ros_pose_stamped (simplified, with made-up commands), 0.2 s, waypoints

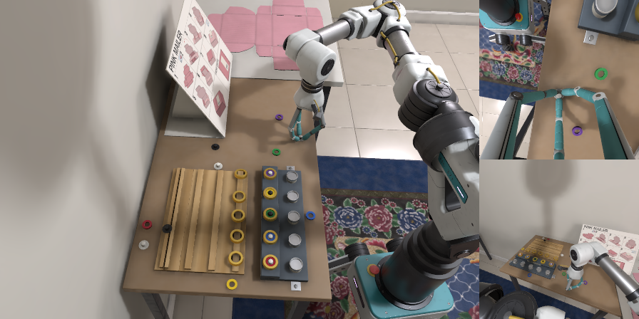R 336 -370 12, 0 0 -100, 88 -48 0, 12, tips 0 -12 199, 11 7 200, -11 6 200. Camera 651 394 907, -10 -61 -79, -99 14 2
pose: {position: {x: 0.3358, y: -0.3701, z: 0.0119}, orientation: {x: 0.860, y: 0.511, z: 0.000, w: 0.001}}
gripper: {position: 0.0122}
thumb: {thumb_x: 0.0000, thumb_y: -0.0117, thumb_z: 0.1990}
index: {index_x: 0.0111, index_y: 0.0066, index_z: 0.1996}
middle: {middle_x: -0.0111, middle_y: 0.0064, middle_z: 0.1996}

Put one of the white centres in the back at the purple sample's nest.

pose: {position: {x: 0.3361, y: -0.3698, z: 0.0202}, orientation: {x: 0.860, y: 0.511, z: 0.000, w: 0.000}}
gripper: {position: 0.0000}
thumb: {thumb_x: 0.0000, thumb_y: -0.0038, thumb_z: 0.1967}
index: {index_x: 0.0005, index_y: 0.0007, index_z: 0.1959}
middle: {middle_x: -0.0011, middle_y: 0.0006, middle_z: 0.1959}
